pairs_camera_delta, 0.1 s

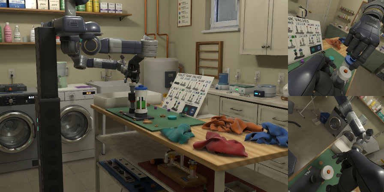R -66 -139 2082, 0 99 15, -65 -11 75, 44, tips 15 6 124, 15 87 125, 6 43 74, -10 40 66, -21 40 59. L -85 -98 2147, -15 64 -75, -98 -2 18, 41, tips 15 -8 124, 15 -85 125, 7 -43 74, -10 -40 66, -21 -39 59. Base. Camera 451, 0 -99 -15

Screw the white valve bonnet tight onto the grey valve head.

R: position x=-10 y=+16 z=+13 rotation rx=-0.1 ry=-3.6 rz=-0.7 grip=+1 thumb thumb_x=-1 thumb_y=+0 thumb_z=+0 index index_x=+0 index_y=+0 index_z=+0 middle middle_x=+0 middle_y=+0 middle_z=-1 ring ring_x=+0 ring_y=+0 ring_z=+0 little little_x=-1 little_y=+0 little_z=-1 | L: position x=-1 y=+16 z=+4 rotation rx=-8.7 ry=-14.0 rz=-1.6 thumb thumb_x=+0 thumb_y=+0 thumb_z=+0 index index_x=+0 index_y=-1 index_z=+0 middle middle_x=+0 middle_y=+0 middle_z=+0 ring ring_x=+0 ring_y=+0 ring_z=+0 little little_x=+0 little_y=+0 little_z=+0 | base forward=+0 left=+0 turn_left=+0.0
